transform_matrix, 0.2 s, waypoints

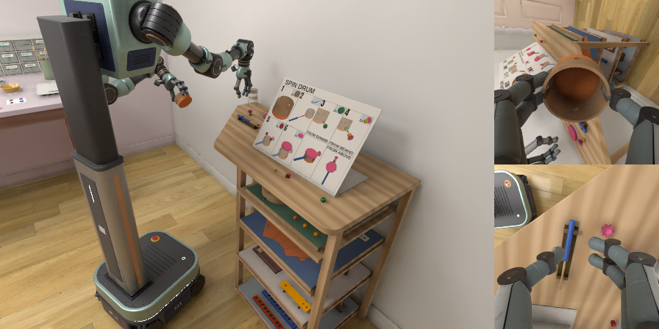R 651 -116 1046, 0 3 -100, 100 -6 0, 28, tips 0 -23 146, 12 22 147, -12 22 147. L 384 52 1054, -12 -84 -53, 7 52 -85, 63, tips 0 41 145, 12 -40 147, -12 -40 147. Base. Camera -586 -1039 1544, 70 50 -52, 59 -81 3
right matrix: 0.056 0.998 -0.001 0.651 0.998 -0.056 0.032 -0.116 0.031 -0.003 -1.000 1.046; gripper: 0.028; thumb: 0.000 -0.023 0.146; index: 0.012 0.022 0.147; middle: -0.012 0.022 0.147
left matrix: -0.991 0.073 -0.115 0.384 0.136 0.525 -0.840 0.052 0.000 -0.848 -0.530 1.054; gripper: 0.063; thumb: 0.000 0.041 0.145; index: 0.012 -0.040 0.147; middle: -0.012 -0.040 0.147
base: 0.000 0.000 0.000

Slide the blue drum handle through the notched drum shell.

right matrix: 0.194 0.981 -0.001 0.638 0.981 -0.194 0.012 -0.131 0.012 -0.003 -1.000 1.016; thumb: 0.000 -0.024 0.146; index: 0.012 0.021 0.147; middle: -0.012 0.021 0.147
left matrix: -0.991 0.072 -0.115 0.384 0.136 0.524 -0.841 0.052 0.000 -0.848 -0.529 1.054; gripper: 0.049; thumb: 0.000 0.019 0.141; index: 0.012 -0.023 0.144; middle: -0.012 -0.024 0.145
